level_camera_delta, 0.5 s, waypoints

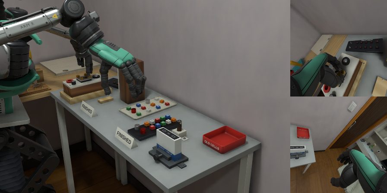R -67 302 767, 1 100 -1, 98 -1 -19, 60, tips 15 9 124, 21 84 125, 4 84 125, -12 85 122, -27 87 109. L -299 516 1572, 2 100 -1, 5 -1 -100, 24, tips 15 -27 124, 23 -66 126, 6 -66 125, -10 -41 66, -22 -39 59. Base. Camera 645, -1 39 92, 100 3 0

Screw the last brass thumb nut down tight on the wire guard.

R500500500500500500501t500499500i500500500m500500500r500500500l500500500 L501500500500401502499t500500500i500500500m500500500r500500500l500500500 B500500500
